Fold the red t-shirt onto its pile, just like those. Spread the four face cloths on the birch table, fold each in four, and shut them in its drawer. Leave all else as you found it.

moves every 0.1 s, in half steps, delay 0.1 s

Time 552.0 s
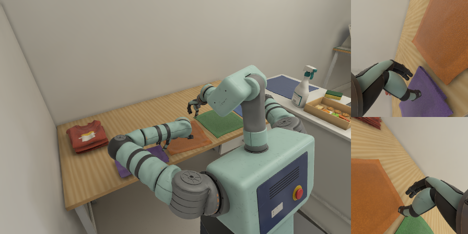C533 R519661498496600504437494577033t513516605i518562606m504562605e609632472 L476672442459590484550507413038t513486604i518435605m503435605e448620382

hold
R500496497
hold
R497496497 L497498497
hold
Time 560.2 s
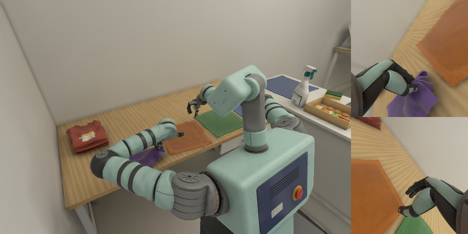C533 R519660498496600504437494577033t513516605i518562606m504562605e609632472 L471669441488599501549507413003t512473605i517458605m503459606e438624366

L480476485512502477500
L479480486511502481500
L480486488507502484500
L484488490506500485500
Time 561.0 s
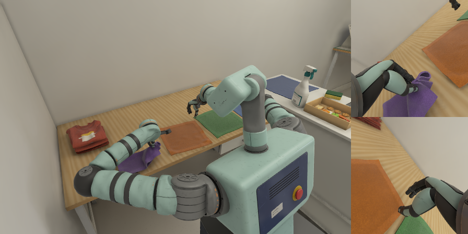C533 R519660498496600504437494577033t513516605i518562606m504562605e609632472 L465664437509599511549505413002t512473605i517458606m503459606e432623348

hold
hold
L496492495503500495500
L488488492506500488500
L484486490507500487500
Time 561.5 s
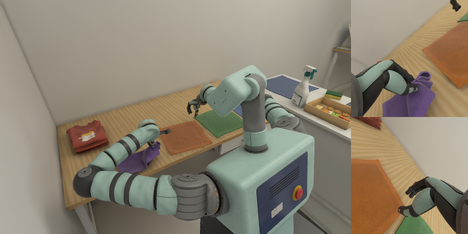C533 R519661498496600504437494577033t513516605i518562606m504562605e609632472 L464664437512598513549505413002t512473605i517458606m503459606e431623347

L483486488509500485500
L481486487509502482500
L479488486509502482500
L475490485511500481500m502514491
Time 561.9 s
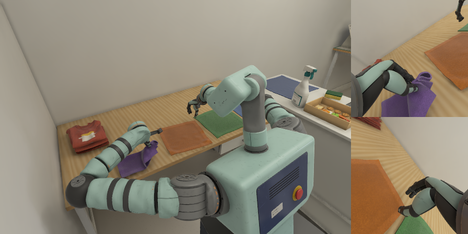C533 R519660498496600504437494577033t513516605i518562606m504562605e609632472 L460661435524595519549505413002t512473605i517458606m503459606e430623339

L473490483511500478500
L471492483511500478500
L469494484511500478500
L468496482512502477500
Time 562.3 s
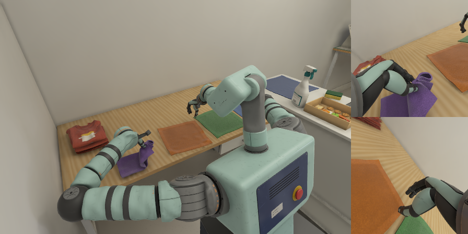C533 R519660498496600504437494577033t513516605i518562606m504562605e609632472 L454659431541587527549504413002t512473605i517458606m503459606e430622326

L466498481512502477500
L465502479512500477500
L464506478511500476500
L464510478512500477500m502514492
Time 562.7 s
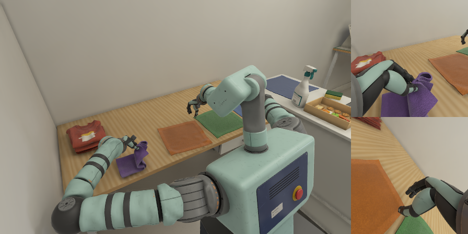C533 R519660498496600504437494577033t513516605i518562606m504562605e609632472 L447660428555577533549503413002t512473605i517458606m503459606e431621320

L462514479511500478500
L462516479511502478500
L466516481511502478500
L469520481511500481500
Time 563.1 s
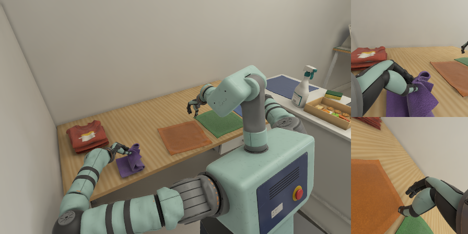C533 R519660498496600504437494577033t513516605i518562606m504562605e609632472 L438663423567563539549502413002t512473605i517458606m503460606e432627314

L471522483509500482500
L473526483509500482500
L477530485507500484500e514564504
L480530488506500485500e515566509
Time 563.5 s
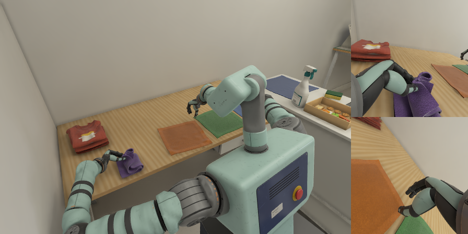C533 R519660498496600504437494577033t513516605i518562606m504562605e609632472 L432669420575550543549501413002t512473605i517458606m503460606e434639312

L484526490506500488500e514558511
L493514495e509534511
L499502498
hold
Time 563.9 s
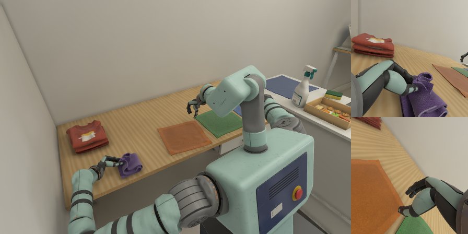C533 R519660498496600504437494577033t513516605i518562606m504562605e609632472 L429674418578543544549500413002t512473605i517458606m503460606e437650312

hold
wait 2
L503496500
L504494502
hold
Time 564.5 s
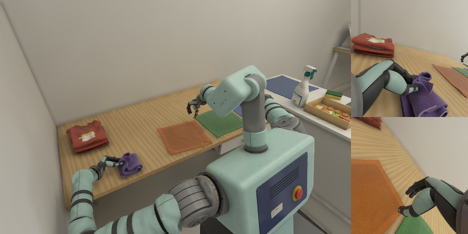C533 R519661498496600504437494577033t513516605i518562606m504562605e609632472 L428674419578544544549500413002t512473605i517458606m503460606e437650313

L503496497
hold
hold
hold
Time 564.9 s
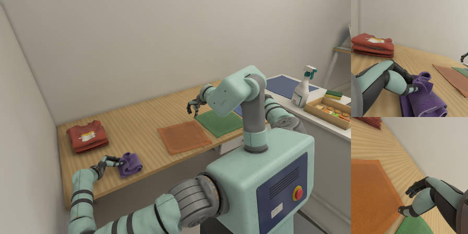C533 R519660498496600504437494577033t513516605i518562606m504562605e609632472 L429673419578544544549500413002t512473605i517458606m503460606e437650312

L499498498502500496500
L495500497504500492500e508526509
L493502495507500489500
L492504493508500488500
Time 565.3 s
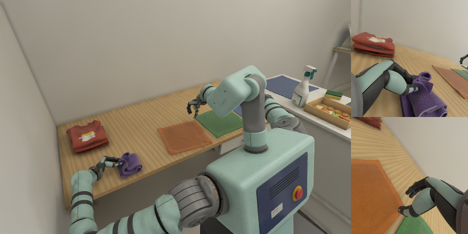C533 R519661498496600504437494577033t513516605i518562606m504562605e609632472 L428674418580539545549500413002t512473605i517458606m503460606e438652313

L492504493508500488500e514532514
L494504492506500488500e515534516
L495504494506500488500e513528516
L495502497505500491500e509522514
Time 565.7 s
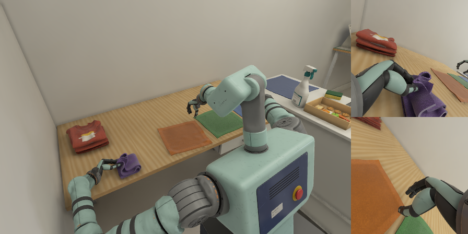C533 R519660498496600504437494577033t513516605i518562606m504562605e609632472 L426675417583529547549500413002t512473605i517458606m503460606e441659315

L497498497
hold
hold
hold
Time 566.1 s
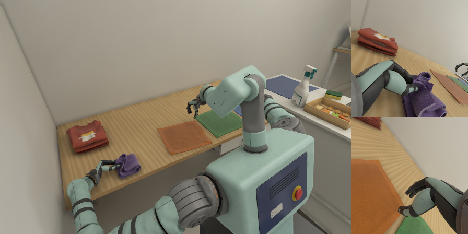C533 R519660498496600504437494577033t513516605i518562606m504562605e609632472 L425675417584526547549500413002t512473605i517458606m503460606e442661316

Lt505463482
Lt503476491i499511495m500501497
L500496500t501504500i501484502m500479501e506510511
Lt500525500i500469501m500464501
Lt500530499i500466498m501469499
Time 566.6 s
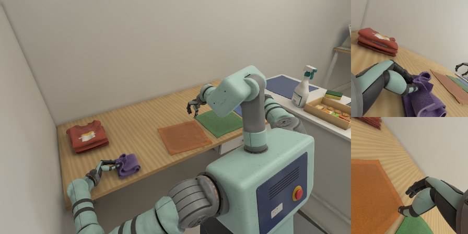C533 R519660498496600504437494577033t513516605i518562606m504562605e609632472 L425675417584526547549500413005t512472605i517455606m503455606e442662316

Lt500527498i500474497m501482498
Lt500511499i500488498m500491498
Li500497500
Lt500499500
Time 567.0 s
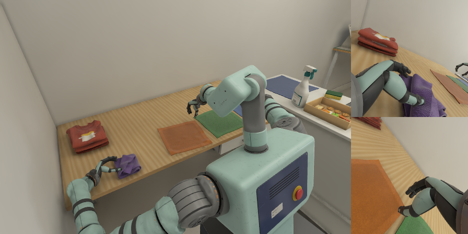C533 R519661498496600504437494577033t513516605i518562606m504562605e609632472 L425675417584526547549500413065t513501604i518421605m504425605e443662316

hold
L500498497e503510507
Le506514511
L502496499
